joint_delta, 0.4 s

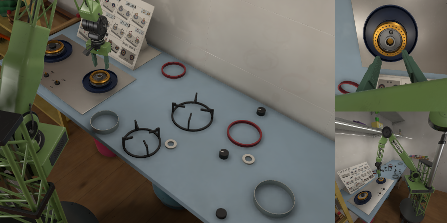R joints 12 33 132 0 15 -4, 623 -117 956, 0 0 -100, 13 99 0, 53. Torso joints 698. Base. Camera -738 -769 2077, 70 16 -70, 23 -97 0

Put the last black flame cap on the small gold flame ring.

R500501499500500500500 B486475391
